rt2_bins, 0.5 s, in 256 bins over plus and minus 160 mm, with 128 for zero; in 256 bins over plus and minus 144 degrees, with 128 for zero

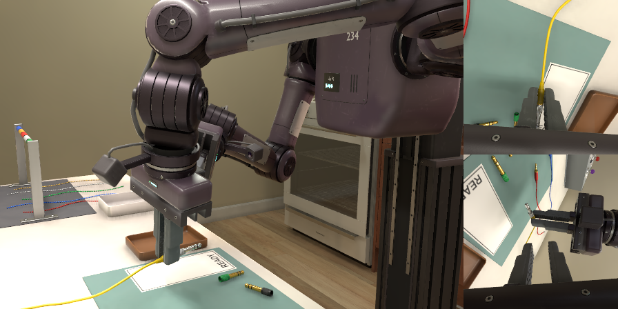R 530 157 112, 53 76 -37, -4 46 89, 19. L 584 253 60, 0 -23 -97, 35 -91 22, 8. Camera 720 808 298, -37 -91 -19, -93 38 0

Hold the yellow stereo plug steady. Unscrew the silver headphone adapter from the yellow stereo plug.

0 128 128 128 139 147 121 211 128 123 136 123 132 144 255
